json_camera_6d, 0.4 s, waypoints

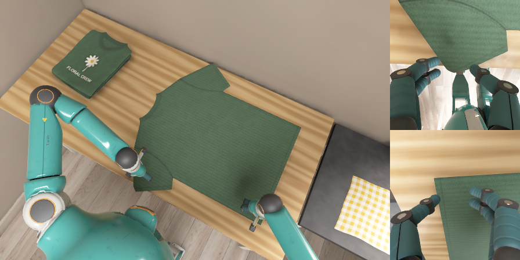R 234 322 1034, 0 38 92, -88 -44 19, 50, tips 0 -34 145, 12 33 147, -12 33 147. L -226 182 1090, 0 38 92, 88 44 -18, 50, tips 0 34 146, 12 -33 147, -12 -33 147. Base. Camera 1958, 0 -39 -92
{"right": {"position": [0.234, 0.322, 1.034], "rotation": [-0.482, 0.809, -0.336, -0.876, -0.444, 0.187], "gripper": 0.050, "thumb": [0.000, -0.034, 0.145], "index": [0.012, 0.033, 0.147], "middle": [-0.012, 0.033, 0.147]}, "left": {"position": [-0.226, 0.182, 1.090], "rotation": [0.479, -0.810, 0.338, 0.878, 0.444, -0.180], "gripper": 0.050, "thumb": [0.000, 0.034, 0.146], "index": [0.012, -0.033, 0.147], "middle": [-0.012, -0.033, 0.147]}, "base": [0.000, 0.000, 0.000]}

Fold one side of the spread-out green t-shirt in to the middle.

{"right": {"position": [0.237, 0.346, 1.091], "rotation": [-0.482, 0.809, -0.336, -0.876, -0.444, 0.187], "gripper": 0.050, "thumb": [0.000, -0.036, 0.145], "index": [0.012, 0.034, 0.147], "middle": [-0.012, 0.034, 0.147]}, "left": {"position": [-0.221, 0.208, 1.146], "rotation": [0.479, -0.810, 0.338, 0.878, 0.444, -0.180], "gripper": 0.051, "thumb": [0.000, 0.036, 0.146], "index": [0.012, -0.034, 0.147], "middle": [-0.012, -0.034, 0.147]}, "base": [0.000, 0.000, 0.000]}
